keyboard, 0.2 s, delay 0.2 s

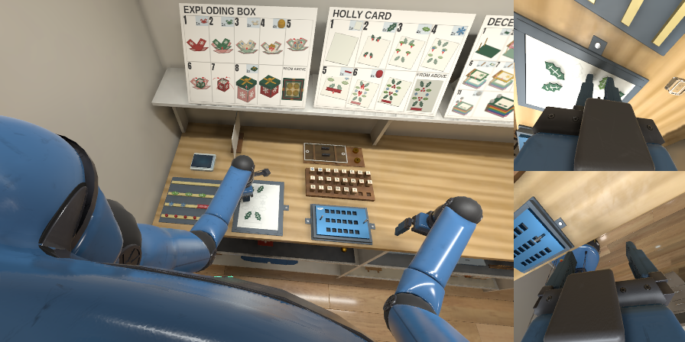R 529 803 241, 0 100 0, 92 0 -39, 94. L -46 896 440, 0 100 0, -19 0 98, 24. Base. Head 23 58. Camera 919, 0 85 53, 100 0 0

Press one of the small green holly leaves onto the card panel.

L> f2
